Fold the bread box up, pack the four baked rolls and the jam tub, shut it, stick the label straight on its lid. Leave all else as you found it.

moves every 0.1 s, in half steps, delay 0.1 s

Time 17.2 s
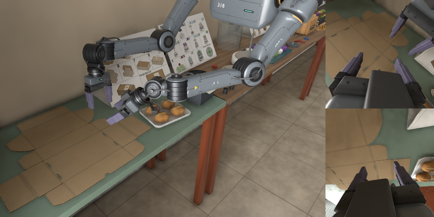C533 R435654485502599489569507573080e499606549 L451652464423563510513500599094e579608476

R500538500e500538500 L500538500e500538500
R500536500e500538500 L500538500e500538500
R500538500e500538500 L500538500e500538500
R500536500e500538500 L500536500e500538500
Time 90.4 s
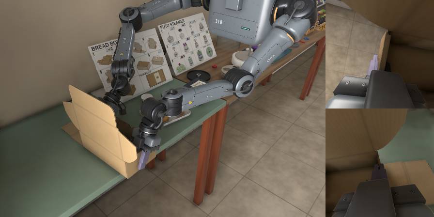C533 R429664455448554434421500562002e462588570 L480675418476593471423500564014e573619476

L503502503
hold
L500502503
hold
hold
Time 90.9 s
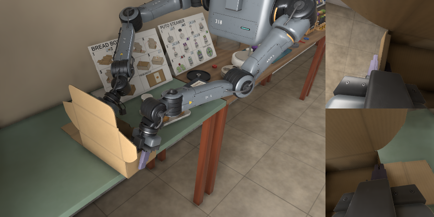C533 R429664455448554434421500561002e461588570 L480675418477593472423500564014e573619476

L500510503
L500518503
L501526501
L503532503
L503534503
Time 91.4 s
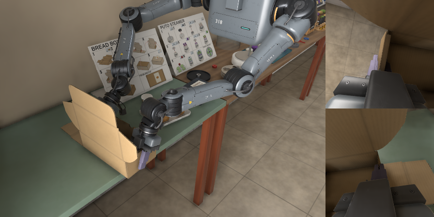C533 R429664455448554434421500561002e462588570 L480675418477593471423500563014e573619476

L503532503
L503526503
L503518503
L503510503
L503502503
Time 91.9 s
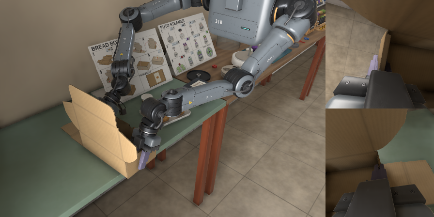C533 R429664455448554434421500561002e462588570 L480675418477593471423500564014e573620476

hold
L500502503
L500502503
hold
R507510501503498500526 L500502503499500501505
hold
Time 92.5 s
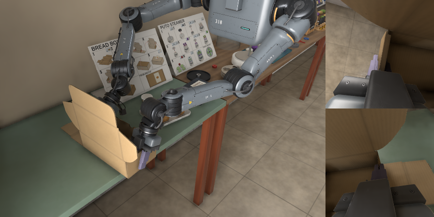C533 R429664455449554433421500561002e461588570 L480675418477593472423500563014e573619476

hold
hold
hold
hold
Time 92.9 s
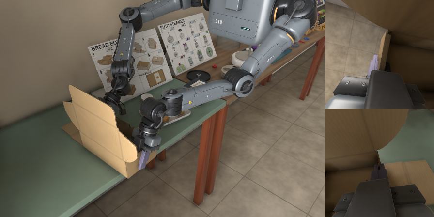C533 R429664455449555434421500561012e462588569 L480675418477593472423500564014e573619476

hold
hold
R501496501
R494460495
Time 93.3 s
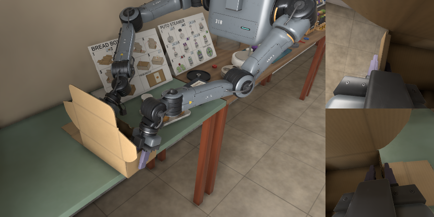C533 R429665455449555434420499561028e462588569 L480675418477593472423500564014e573619476

R485422486500500497495e486458506 L501500499499500501500
R480424498515500484500 L505490488499504501500
R485450516531498469500 L510480474499506501500
R488462527538498462500 L513474468499508501500
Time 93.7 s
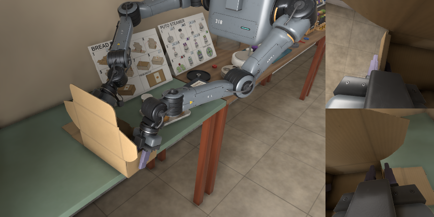C533 R427652454452560436420501560028e459581570 L481674418476593472424500565014e573620476

R490466532540500460495 L514472470500508500500
R490466534538500462500 L513472471500506500500
R487470537535500462495 L512474473501506501500
R485480546526500464500 L513478474501508501500
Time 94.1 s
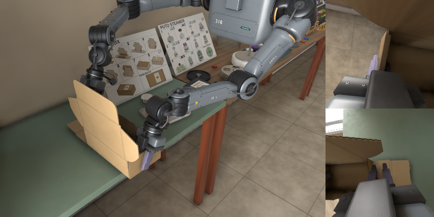C533 R424644461474586456421506560018e460571562 L484668411475593473427501569014e575620473

R482494554513502466496 L513480471501508501500
R474516566499504469500 L512486475501506501500
R469528575488506472500e475518559 L510488477500506500500
R465536582481508474500e469526580 L512490475500506500500
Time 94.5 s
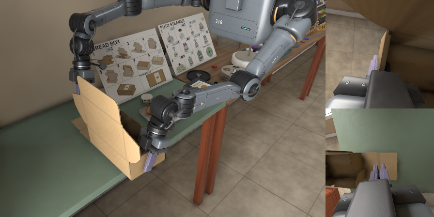C533 R420643472497594465425521562009e462568557 L487664405473593475432500573014e576619470

R467544573479508475500 L510492477500506500500
R486572536484504482500 L508496486
R507600498488500489500
R519614479490498493500
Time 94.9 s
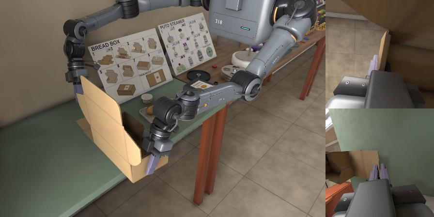C533 R414654487511588453433542562009e458576569 L488662401472593476435500576014e576618468

R516610480491498495500e540558433 L501498499501502501500
R508566488e529534448
R500518494e511510483
hold
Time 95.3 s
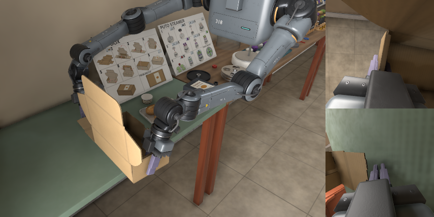C533 R418675483516584448435548558009e465587558 L489662400472593476435500576014e576618468

hold
hold
hold
R501500499500498500500 L500500497
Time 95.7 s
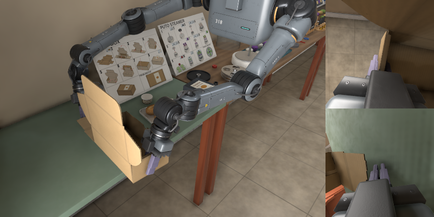C533 R417675483515584448434548558009e466587558 L489662401472593476435500576014e576618468

hold
L499498499
L499498499
hold
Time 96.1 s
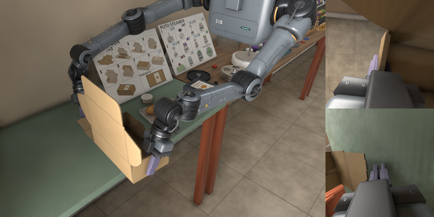C533 R417675483516584448434548558009e466587557 L489662400472593476435500576014e576618468

hold
R508514491
R515520481
R520492478
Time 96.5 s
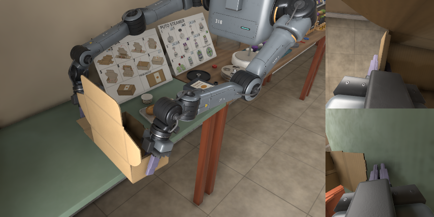C533 R417676482516584448434548558008e466587556 L488662400472593476435500576014e576618468

R526462472499500499539 L503506497
R527446465491498495500 L504536496
R528446458487496491540 L496564504
R536456449481494485540 L495560509
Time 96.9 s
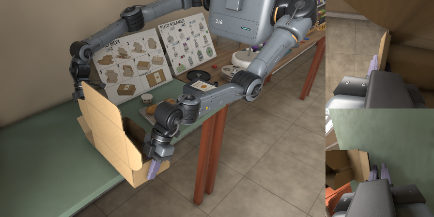C533 R422668476518582446435552556020e464585560 L489668399473593475435501576014e577618467

R544462440477492481538e510498471 L496538504
R546464439480492484500e512498473 L499518501
R545466443487494488500e510496477
R542474449493498493500e506500484 L499502501499500501500
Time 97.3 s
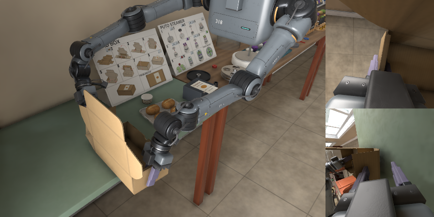C533 R431659464531570436440566544065e466584556 L489675400472593476435500576014e576618468

R541484450e507502487
R541492453
R541494453
R541502453
